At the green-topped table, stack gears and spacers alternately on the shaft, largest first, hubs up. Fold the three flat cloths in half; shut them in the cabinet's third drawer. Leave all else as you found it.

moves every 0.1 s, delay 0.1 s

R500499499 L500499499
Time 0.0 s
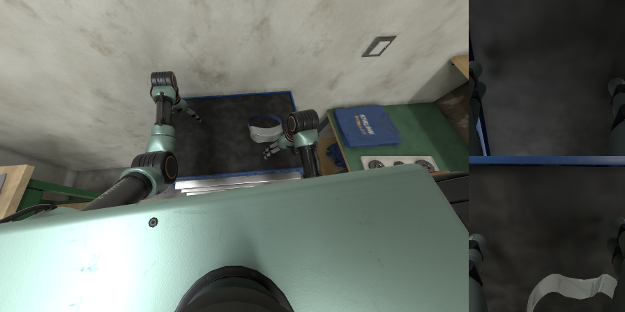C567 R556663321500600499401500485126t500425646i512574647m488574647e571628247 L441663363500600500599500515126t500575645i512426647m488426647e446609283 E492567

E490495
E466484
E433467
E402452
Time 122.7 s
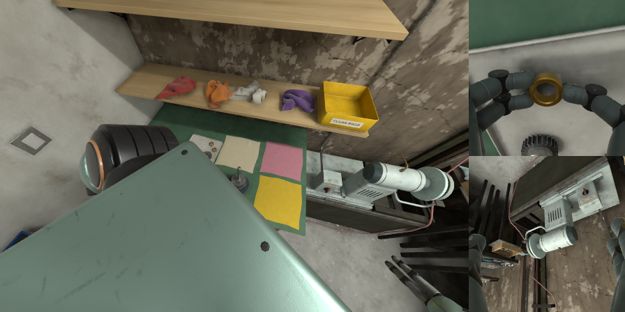C557 R626634231542583538434500575126t500425646i512574647m488574647e595573131 L431725342500600500414500551024t500522629i512481631m488481631e409605298 E549557

L515472501500501500500
L522470501500507500500
L527473502500514500500
L529474503500517500500
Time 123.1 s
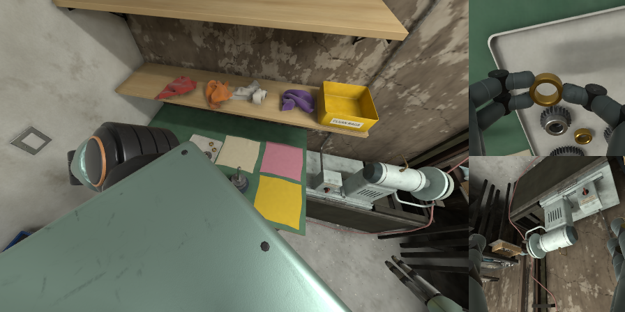C557 R626633231542582538434500575126t500425646i512574647m488574647e595573131 L439714343500600500418500558024t500522629i512481631m488481631e404597302 E549557

L530475503500518500500
L529475502500517500500
L529474503500517500500
L528475503499517500500
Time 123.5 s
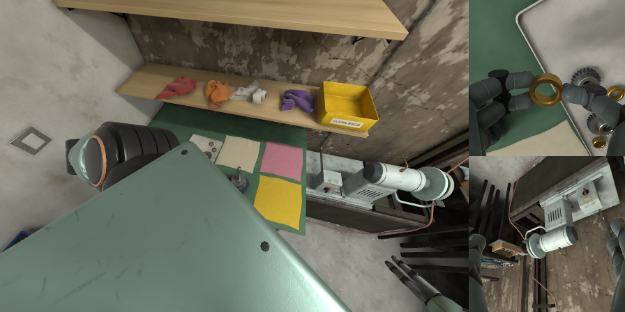C557 R626634231542583538434500575126t500425646i512574647m488574647e595573131 L452703344500600501436499577024t500522629i512481631m488481631e403593307 E549557

L529474503499517500500
L529474503500517500500
L529474503500518500500
L529474502500518500500
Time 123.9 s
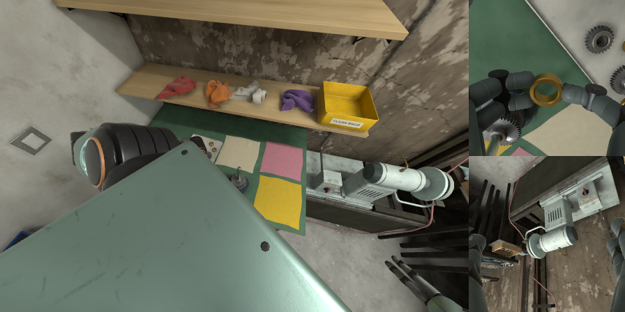C557 R626634231542583538434500575126t500425646i512574647m488574647e595573131 L464692345500600500459500591024t500522629i512481631m488481631e405591312 E549557

L530474502500517499500
L529477500500515500500
L530479498500513500500
L531478497500513500500
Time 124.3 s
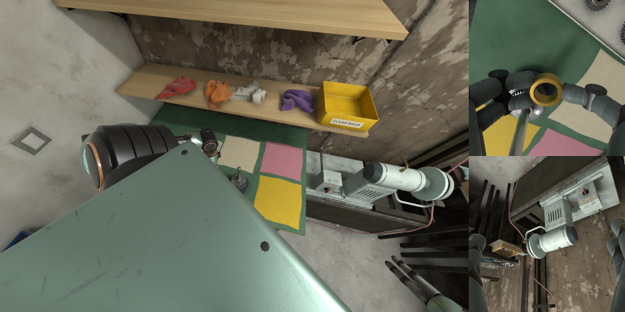C557 R626634231542583538434500575126t500425646i512574647m488574647e595573131 L478681346500600500483500598024t500522629i512481631m488481631e409595315 E549557

L529479497500513500500
L529479497500513500500
L529480497500512500500
L526488497500507500500m500505498
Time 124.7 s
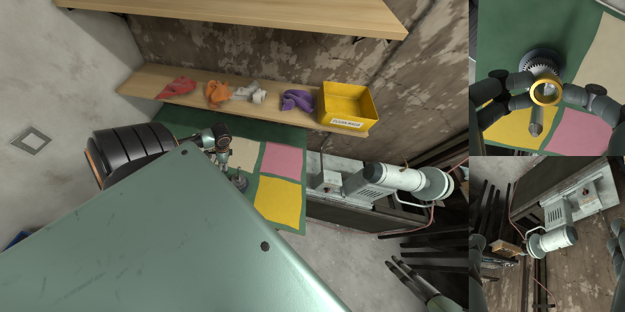C557 R626634231542583538434500575126t500425646i512574647m488574647e595573131 L491672345500600500503500600024t500522629i512481631m488481631e418607312 E549557

L522497496
L520501496
L520501495
L519500495500500500500
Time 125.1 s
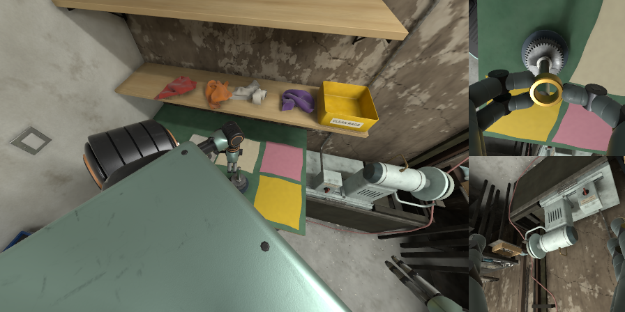C557 R626634231542583538434500575126t500425646i512574647m488574647e595573131 L501670344500600500506500600023t500522629i512481631m488481631e431619305 E549557

L518500496
L511500498
hold
hold
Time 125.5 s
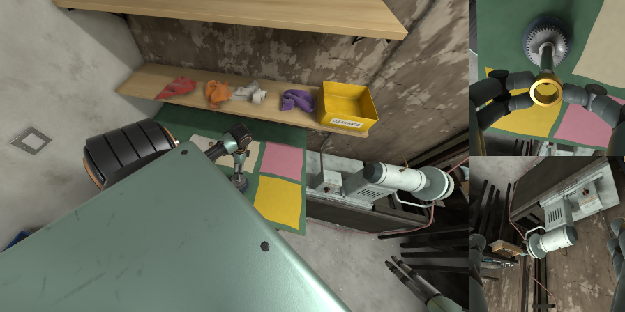C557 R626634231542583538434500575126t500425646i512574647m488574647e594573131 L508671342500600500506500600023t500522629i512481631m488481631e442626300 E549557

hold
hold
hold
L498500500
hold
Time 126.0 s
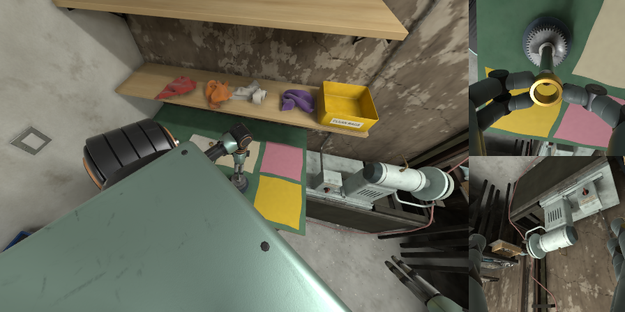C557 R626634231542583538434500575126t500425646i512574647m488574647e595572131 L508671342500600500506500600023t500522629i512481631m488481631e443626299 E549557

L498499500
hold
hold
L499503499
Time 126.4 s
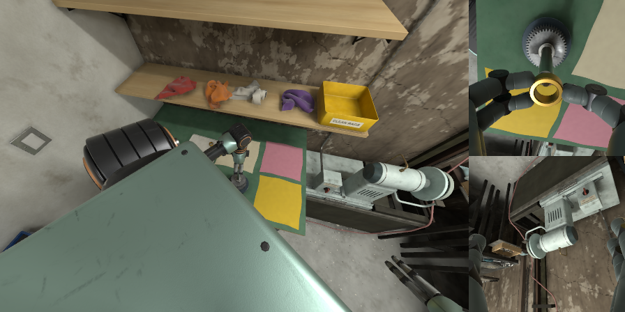C557 R626634231542583538434500575126t500425646i512574647m488574647e595573131 L507671343500600500506500600023t500522629i512481631m488481631e442625300 E549557

L499507499
L500508499499501500500
L500508499
L499508500
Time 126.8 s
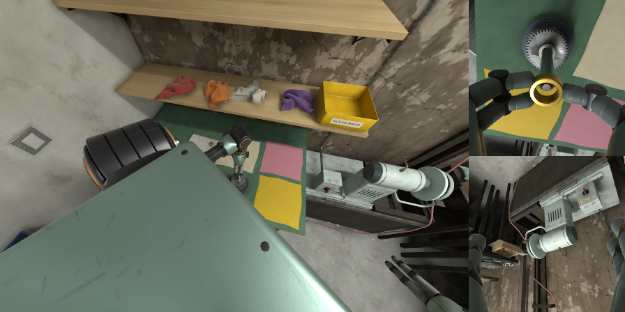C557 R626634231542583538434500575126t500425646i512574647m488574647e595573131 L508673343500600499507501600023t500522629i512481631m488481631e443626299 E549557

L499508500500500499500
L499511499
L499515499
L499516500
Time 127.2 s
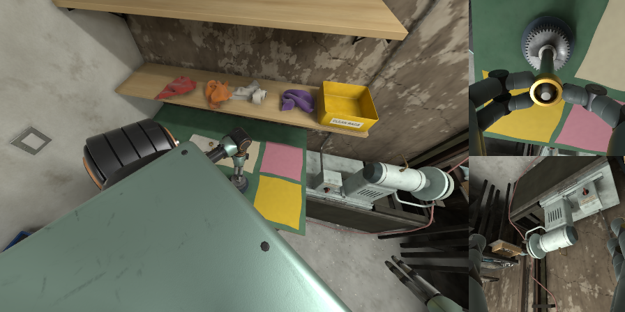C557 R626634231542583538434500575126t500425646i512574647m488574647e595573131 L508678342500600499507501600023t500522629i512481630m488481631e443626297 E549557

L499516500
L499516499
L499516499
L499515500
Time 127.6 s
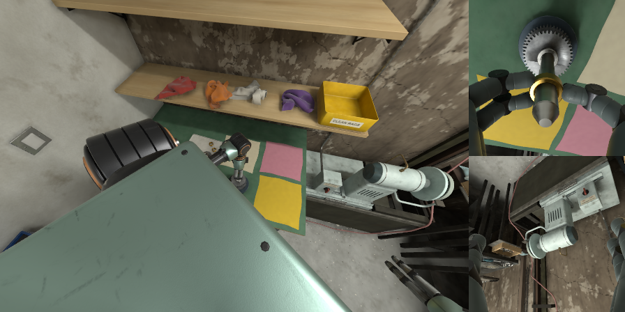C557 R626634231542583538434500575126t500425646i512574647m488574647e595573131 L508686342500600499507501600023t500522629i512481630m488481631e445627295 E549557

L499515500
L499508500
L499502499
hold
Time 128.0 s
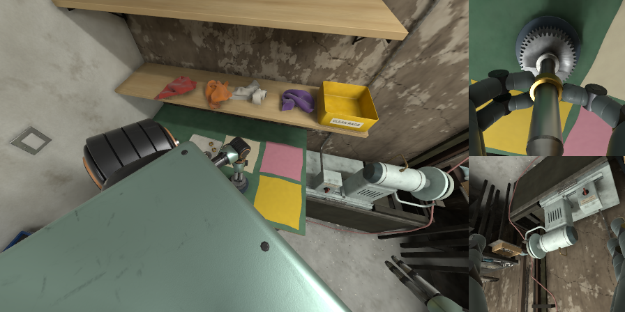C557 R626634231542583538434500575126t500425646i512574647m488574647e595573131 L508692342500600499507501600023t500522629i512481630m488481631e446628293 E549557

Lt500496499m500505497
hold
hold
Lt500498499i500503499m500503499
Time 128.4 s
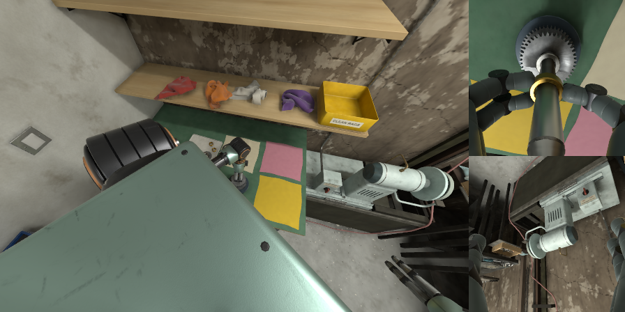C557 R626634231542583538434500575126t500425646i512574647m488574647e595573131 L508692342500600499507501600024t500522629i512481630m488481630e446628293 E549557

Lt500500499i500499500m500500501
Lt500501499i500498500m500498500
Lt500502500i500497500m500497500
Lt500504500i500496500m500496499
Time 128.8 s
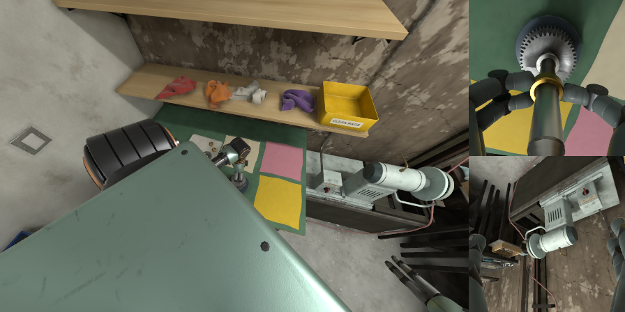C557 R626634231542583538434500575126t500425646i512574647m488574647e595573131 L508692342500600499507501600026t500523629i512480631m488480631e446628293 E549557

Lt500508500i500492500m500491500
Lt500508500i500491500m500491500
hold
Lm500496500
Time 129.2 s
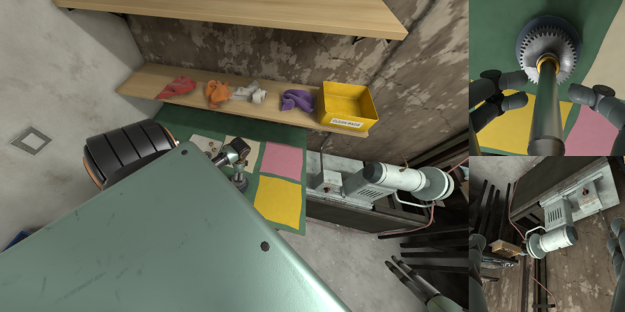C557 R626634231542583538434500575126t500425646i512574647m488574647e595573131 L508692342500600499507501600040t500530629i512473631m488473631e446628293 E549557

hold
Li500499500
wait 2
L485498502
L472497504
